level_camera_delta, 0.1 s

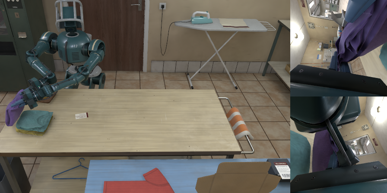R -736 979 1316, -70 16 -70, -21 -98 0, 6. L -742 982 1200, -82 18 -54, 21 98 2, 8. Base. Camera 2050, 2 59 81, 100 -3 0

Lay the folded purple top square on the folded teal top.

R501502503500500500494 L501502502500500500493 B500500500
